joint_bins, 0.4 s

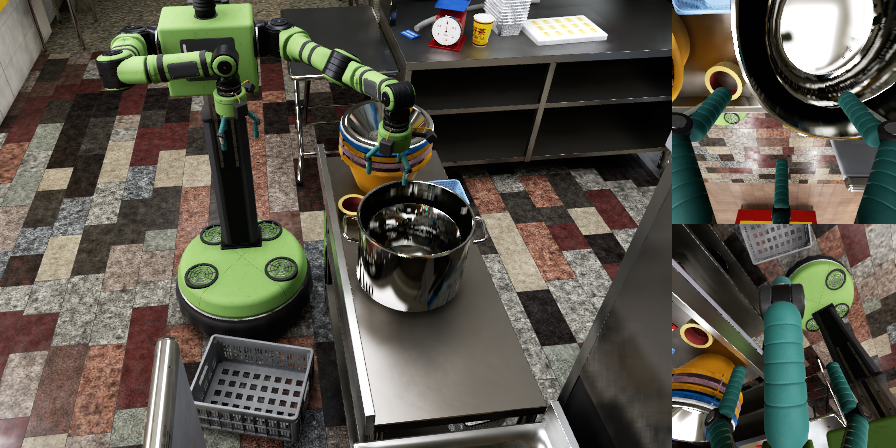R joints 102 5 -86 91 -78 95 -93, 408 66 1092, 0 0 -100, 0 -100 0, 102. L joints 91 35 -54 23 56 -106 -80, 579 467 1068, -2 -1 -100, 89 45 -3, 102. Torso joints 764. Camera 1793 166 1999, -74 10 -67, 12 99 1

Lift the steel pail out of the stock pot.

128 128 128 128 128 128 128 255 118 132 131 138 130 131 132 144 128
